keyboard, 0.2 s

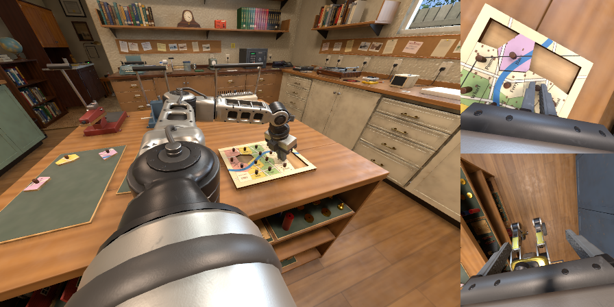R 300 73 -152, 0 100 0, 31 0 -95, 110. L 210 368 506, 31 93 20, 54 0 -84, 10. Base. Head 72 35. Camera 404, 0 57 82, 100 0 0

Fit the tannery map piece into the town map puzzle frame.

L> z14
